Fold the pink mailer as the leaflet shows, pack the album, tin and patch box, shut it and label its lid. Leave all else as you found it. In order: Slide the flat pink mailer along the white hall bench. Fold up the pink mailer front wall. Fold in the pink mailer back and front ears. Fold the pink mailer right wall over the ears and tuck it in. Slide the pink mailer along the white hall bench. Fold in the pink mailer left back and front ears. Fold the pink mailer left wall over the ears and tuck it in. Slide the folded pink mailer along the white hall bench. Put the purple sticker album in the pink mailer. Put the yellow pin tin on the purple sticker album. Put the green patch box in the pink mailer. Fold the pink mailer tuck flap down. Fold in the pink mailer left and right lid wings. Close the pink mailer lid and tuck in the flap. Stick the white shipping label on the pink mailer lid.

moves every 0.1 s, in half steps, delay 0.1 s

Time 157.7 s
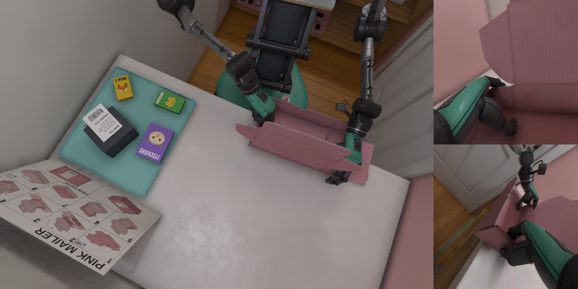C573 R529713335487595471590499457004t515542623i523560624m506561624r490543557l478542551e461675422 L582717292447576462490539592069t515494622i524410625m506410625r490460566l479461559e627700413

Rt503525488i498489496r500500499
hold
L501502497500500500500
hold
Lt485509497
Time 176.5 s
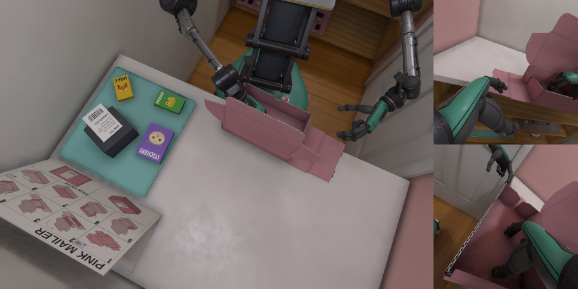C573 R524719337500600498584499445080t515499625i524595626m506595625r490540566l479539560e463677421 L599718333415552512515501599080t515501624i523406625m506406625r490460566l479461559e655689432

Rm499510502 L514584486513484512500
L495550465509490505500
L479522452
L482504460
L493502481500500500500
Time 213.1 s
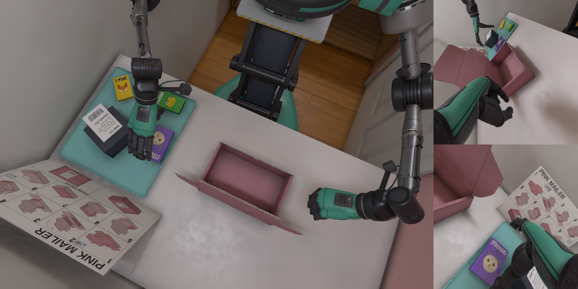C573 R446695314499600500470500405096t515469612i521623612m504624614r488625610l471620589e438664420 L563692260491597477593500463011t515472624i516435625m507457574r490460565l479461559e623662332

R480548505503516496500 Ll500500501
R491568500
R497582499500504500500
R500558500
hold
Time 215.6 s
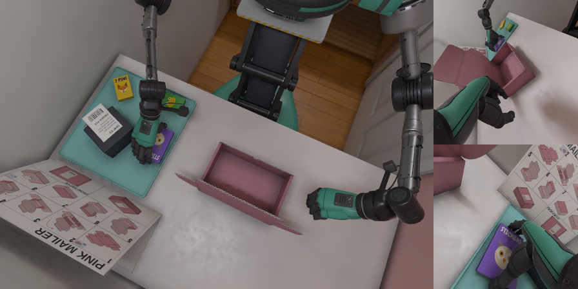C573 R443720314500600501463501407096t515478618i521613620m504618619r488612619l472608600e444670422 L563692260491597477593500463018t515476624i515430625m506456574r490460566l478461560e623662332

Rt500508503r499500500
Rt499509503i500492503m500493502r500498501l500498501
Rt499511504i500491504m500493503l500498501
R499496503502498499500t499511503i500489504r500496501
R499458503502486499500t499512503i500488504m500493502r500495501
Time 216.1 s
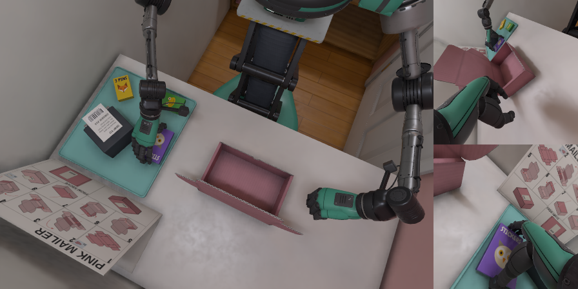C573 R443719314500600501463501407096t516481619i521613621m504615621r488612619l472604602e444670422 L563692260491597477593500463018t515476624i515430625m506456574r490460566l478461560e623662332

R500414500502474499500t499513503i499487504m500495501
R501392497500468500500t498515504
R506400499502468499500
R514420497502464499500t498517504i500486505m501496501
R527438494500460500500
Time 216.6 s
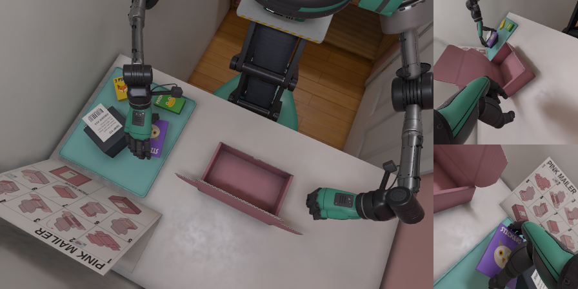C573 R444697314500600502489502401096t516482620i521613621m504612622r487611619l472604602e437662421 L563692260491597477593500463018t515476624i515430625m506456574r490460566l478461560e623662332

R543460492500452500500t498519504i500484505m501495501
R555474488499446498500
R561486486501444497500t497520504i499482505r501494502
R566494486502444499500t497522504
R571498483500446500500
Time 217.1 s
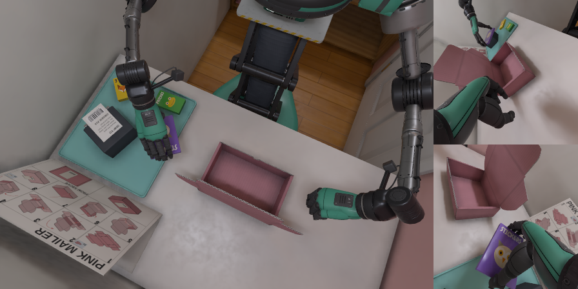C573 R458691311499600502536502407096t515482620i521612621m504612622r488612619l472604602e437660413 L563692260491597477593500463018t515476624i515430625m506456574r490460566l478461560e623662332

R575500479500448500500t498524504i500481505m500494501r501493502
R575500474499454498500t498525504m500493501
R575500467499462498500t498526504i499480506
R579502461500470500500
R586502452500474500500t498527504i499478506r500492503
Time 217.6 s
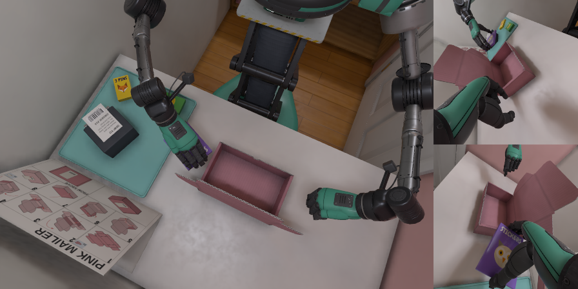C573 R476692305499600501567502426096t515483620i521613620m504613622r488612619l472604602e442661402 L563692260491597477593500463018t515476624i515430625m506456574r490460566l478461560e623662331

R592502447500474500500
R596502442500472500500t498524504i499478506r500491503
R598502441497472499500
R596504442497474499500t497522504i500479506m501493502r501490503
R586514449498476501500t497521504i500480506m501494502
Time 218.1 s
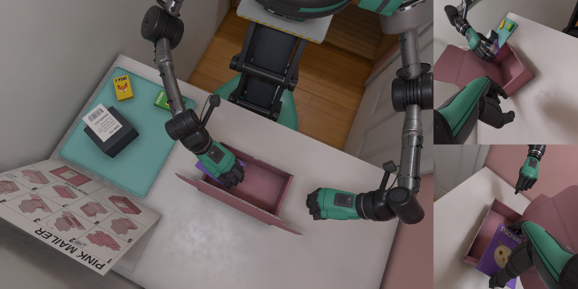C573 R503693289498600501585502447096t515483621i521613621m504613622r488612619l472604602e459659377 L563692260491597477593500463018t515476624i515430625m506456574r490460566l478461560e623662331

R574528456500480500500m501494501
R550556470499488498500t497520504i499482506m501495501
R529580482497494499500t498520504i499483505m500496501
R510596494t498520504
R502594499t498519504i499484505m500497501
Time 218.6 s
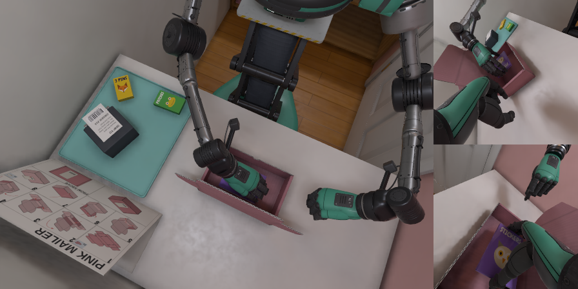C573 R515706282498600501590502456096t515482620i521612621m504612622r488611620l472604602e472657370 L563692260491597477593500463018t515476624i515430625m506456574r490460566l478461560e623662331

R497574502t498518503m501497500
R498550501
R498524501t498517503m501497500
R500508500500498500500r500491503
Rt498520504i499481505m500496501
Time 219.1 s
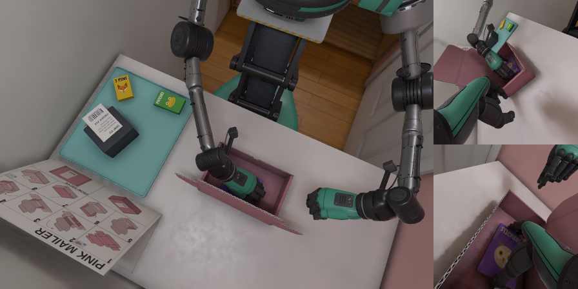C573 R515720281499600500590501456096t515482620i521613621m504613621r488611620l472604602e477660370 L563691261491597477593500463018t515476624i515430625m506456574r490460566l478461560e623662332

R499506503501500502500t497521504r501490503
R499506503t497522504i500480505r501490503
Rt497525504i500480505m500495501r501489503
R500500500500500500500t497527505i500479506
hold
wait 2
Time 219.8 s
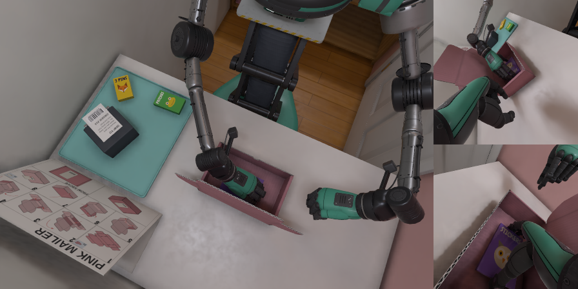C573 R515720281499600500590501457096t515481620i521611621m504612621r488610620l472604602e477660370 L563692260491597477593500463018t515476624i515430625m506456574r490460566l478461560e623662332

R500498500
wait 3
Rt498525505i500481505r501491502l500499501
R498502501t498512503i500491503m500498500r500495502l500500501
R498504501500500500500t500500499i500501500m500501500r500501500
R497506502t500499499i500501499m500501499r500501499l500502498
Rt500498499i500501499m500502499r500501499
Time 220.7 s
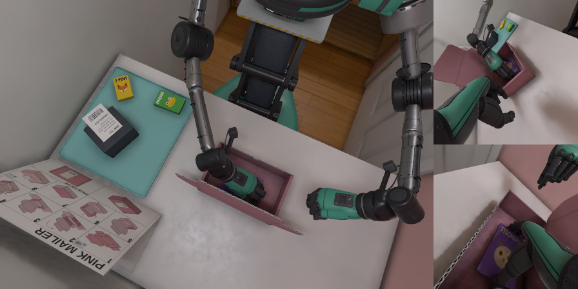C573 R515720281499600500590501457096t516481620i521613621m504612621r488612620l472602603e477660370 L563692260491597477593500463018t515476624i515430625m506456574r490460566l478461560e623662332

R499504503501500502500t500498499i500501499m500502498r500502499l499506496
Rt500497498i500503498m500503498r500503498l499506496
Rt500493495i500509493m500508494r500506495l500510493
Rt502492495i500508494m500510493l499514489
Rt498495496i500505496m500510494r500507495
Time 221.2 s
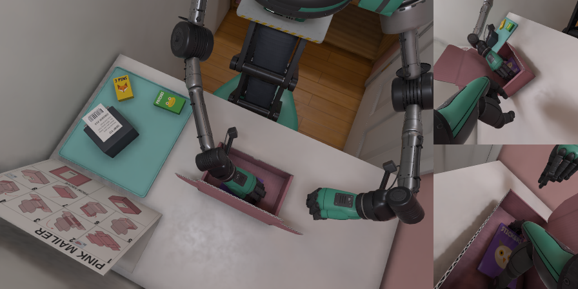C573 R515720282498600500590502456096t516476617i521617618m504617618r488615617l472606601e477660370 L563692260491597477593500463018t515476624i515430625m506456574r490460566l478461560e623662332

Rt499498498m500503499r500505496
Rm500499502l500504496
R500498500
R500494500t500501500l500502498
R500490500
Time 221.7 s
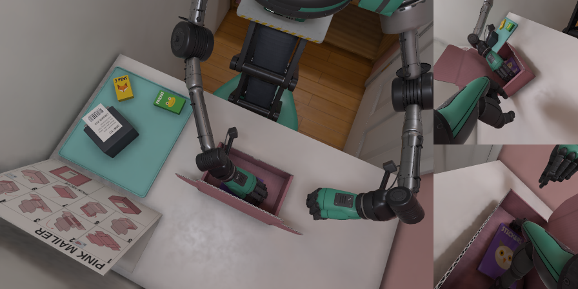C573 R515720282498600501590502457096t515471613i521622614m504623614r487622611l472617592e477660370 L563692260491597477593500463018t515476624i515430625m506456574r490460566l478461560e623662332

R500480500
R500464500
R500440500t500499500
R500418500t500499500
R500404500
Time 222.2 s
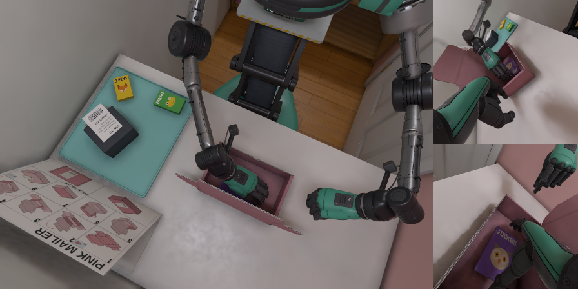C573 R515713282498600500590502457096t515472613i521622614m504623615r487623611l472618592e474659370 L563692260491597477593500463018t515476624i515430625m506456574r490460566l478461560e623662332

R500400500t500501500
R500424500
R501464502t500501500
R500492500
R500500500t500499500
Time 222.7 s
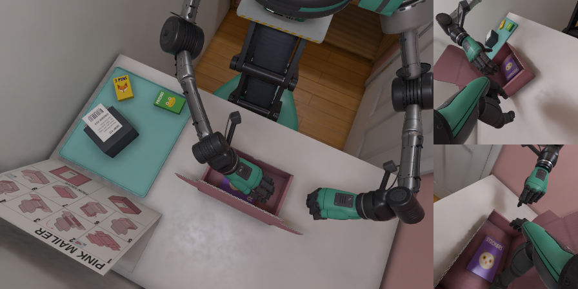C573 R515693282498600500590502457096t515472613i521622614m504623615r487623611l472618592e470655369 L563692260491597477593500463018t515476624i515430625m506456574r490460566l478461560e623662332

Ri500499501l500499501
R484500512496512497500t500502502i500493505m500494505r500495504l500494506
R456498527489532492500t500507505i500488508m500488508r500489508l500489509
R436498541482546489500t500511507i500487508m500488508r500489508l500488509
R430496546482548489500t500510506i500487507m500487506r500488507l500490507
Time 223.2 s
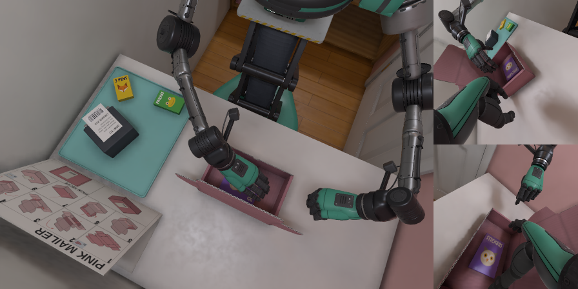C573 R511693284500600497585498448096t515474615i521616618m504618619r487618615l472612597e465659374 L563692260491597477593500463018t515476624i515430625m506456574r490460566l478461560e623662332

R432496547482548489500i500488504m500488503r500487504l501491505
R433496544482548489500t500505503i500488503m500488502r500487502l501492504
R435498543482548489500t500508503i500491501m500490501r500489500l501494503
R435498543483548491500t500513503i500494500r500495500l500498501
R435498543482550492500t500514502m500495500r500496500l500499501
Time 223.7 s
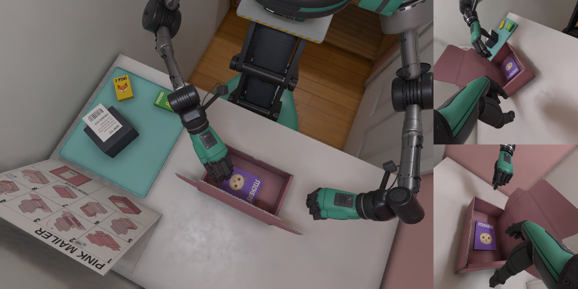C573 R493692295505598479554480418096t515485622i521597625m504598625r488598622l472598606e451671401 L563692260491597477593500463018t515476624i515430625m506456574r490460566l478461560e623662332

R433496544481550490500t500507502i500498500m500499500l500498501
R432496547482550489500t500513503i500493501m500496500
R429496549485552490500t500498499i501500500m500499500l500499500
R428498552491552491500t500499499i500501500
R427498554495550491500
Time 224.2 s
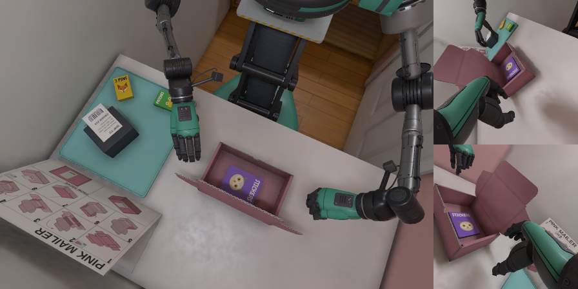C573 R475690306501593462510463408074t515502626i521590626m504593626r488595622l473595607e451677426 L563692260491597477593500463018t515476624i515430625m506456574r490460566l478461560e623662332

R427498557502548492500t500500499
R428498559509546492500t500505501i500496500m500498500
R426498564516546491500t501516502i500491501m500495500l500500501
R420500570519548489500t500501500i500499500m499500500
R417500574521548488500t500496499i500504500m500502500l500497501
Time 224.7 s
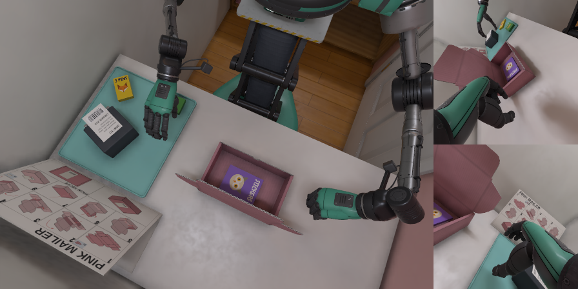C573 R456689322493594466468466412072t515504626i521589626m504591625r488595622l472596606e457679440 L563692260491597477593500463018t515476624i515430625m506456574r490460566l478461560e623662332

R416498575523550487500l500499500
R416498575523550487500t500496499m500502500e495496507
R416500575523548487500l500500501
R416498575522548490500
R416498575524548489500
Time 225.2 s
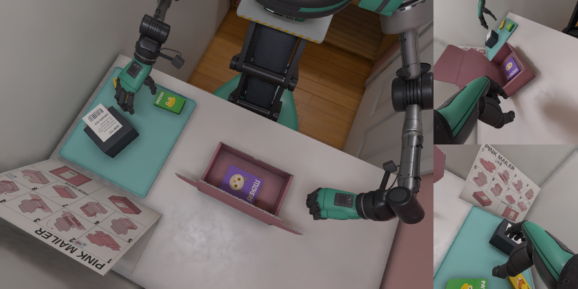C573 R434689342494599486430486430078t515500625i521593626m504594626r488594622l472595607e457678444 L563692260491597477593500463018t515476624i515430625m506456574r490460566l478461560e623662332

R416502575523548487500l500501500
R417508574521548488500
R430526564516542491500
R448546547510530494500
R470572528503518496500
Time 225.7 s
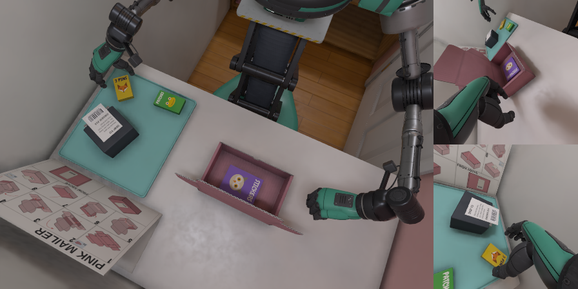C573 R414691361502600503407503463078t515500625i521593626m504594626r488594622l472595607e456677443 L563692260491597477593500463018t515476624i515430625m506456574r490460566l478461560e623662332

R487594514497508502500e534510532
R498580505495502503500
R501540502
R502510499
hold
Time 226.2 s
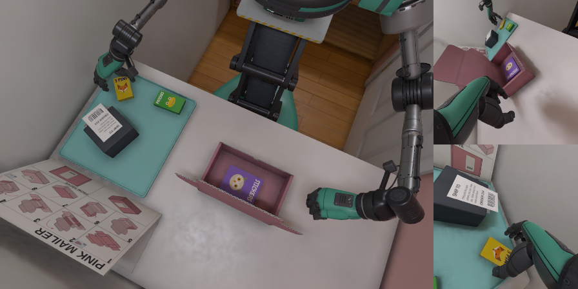C573 R410708365503600502404503471078t515500625i521593626m504594626r488594622l472595607e462679449 L563692261491597477593500463018t515476624i515430625m506456574r490460566l478461560e623662331

hold
hold
R499524503498498501500
R497548504497498502500
R499554503
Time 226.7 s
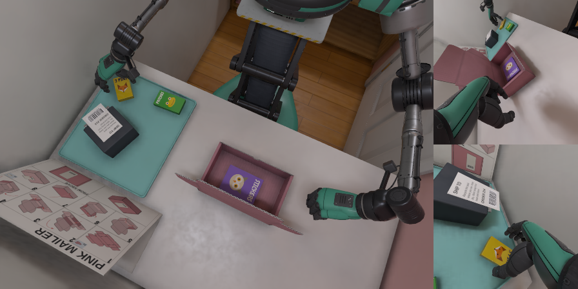C573 R410713365502600501405502470078t515500625i521593626m504594626r488594622l472595607e464680450 L563692260491597477593500463018t515476624i515430625m506456574r490460566l478461560e623662331

R499542503
R500524500
hold
hold
hold
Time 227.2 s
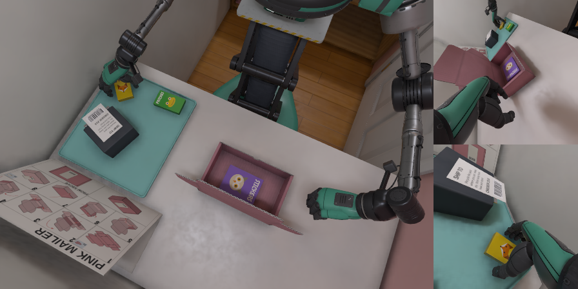C573 R410718365501600501405501470078t515500625i521593626m503594625r488594622l472595607e465680451 L563692261491597477593500463018t515476624i515430625m506456574r490460566l478461560e623662331

Rt500504500i500496500m501494500r500494500l500495502
Rt500510500i500491500m501489500r500489500l500490502
Rt500511500i500490500m500488500r500488500l500489502
Rt500510500i500490500m500488500r500488500l500489500
Rt500510500i500490500m500495500r500495500l500496500
Rt500503500i500491500m500495500r500495500l500496500
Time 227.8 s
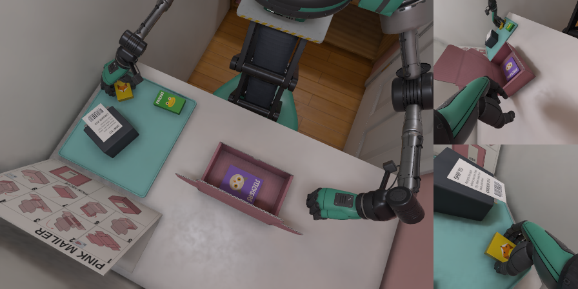C573 R410718365501600500405501470055t515512625i521584626m504580625r488580622l472581609e465680451 L563692260491597477593500463018t515476624i515430625m506456574r490460566l478461560e623662331

Rt500497500i500496500m500499500r500499500
Rt500503500l500497500
Rt501518498i500493499m500497499r500499500
Rt502529494i500486497m500493498r500496499
Rt502531493i500483497m500491498r500495499
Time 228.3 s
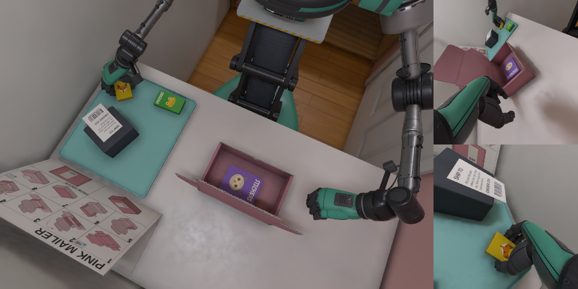C573 R410718365501600500405501470050t516515625i521580625m504580625r487579622l472578609e466680451 L563692260491597477593500463018t515476624i515430625m506456574r490460566l478461560e623662331

Rt501531492i499480496m500488497l500498500
Rt500529493l500496500
Rt500528493i500481497m501488498
Rt500526494i500483497m501490498
Rt499524495i500485498
Rt499522496i500487499m500492499
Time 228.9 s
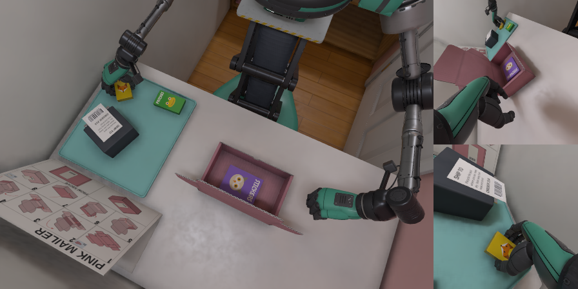C573 R410718365501600500405502470049t516514624i521579625m504578625r487578621l472574609e466680451 L563692260491597477593500463018t515476624i515430625m506456574r490460566l478461560e623662331

Rt499521496r501497500
Rt499520497i500488499
hold
Rt498519497m501493498
Rt499519497i500489498
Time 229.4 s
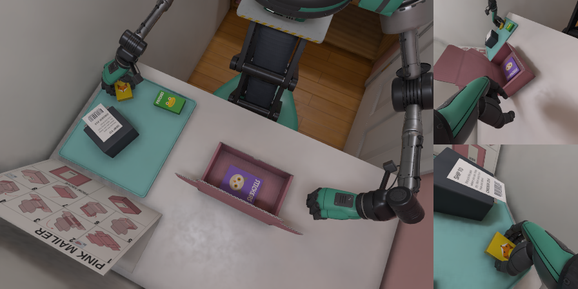C573 R410718365501600500405501470050t515514625i521579626m504578625r488578622l472574609e466680451 L563692260491597477593500463018t515476624i515430625m506456574r490460566l478461560e623662331

Rt499518497
R500480500502490499500
R500442500505470497500t500520497m500493499
R499410498507456496500t500522497i499489499
R501400497507450496500t500524496i499488499m500493499e443458516
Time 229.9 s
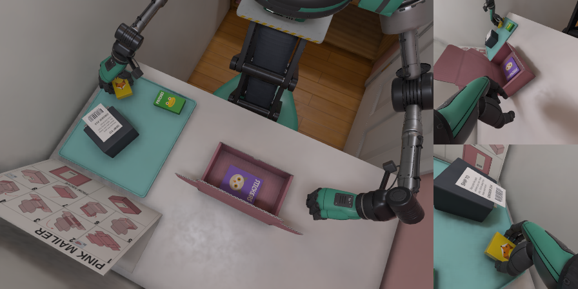C573 R410709365502600504412504454050t515513624i521578625m504578625r488578622l472574609e460677453 L563692260491597477593500463018t515476624i515430625m506456574r490460566l478461560e623662331

R509408491505450497500r500497499e446460510
R522424478505450497500t501522496
R539446462503450496500i500488498
R555470446501452497500t501520497
R569486434497454499500
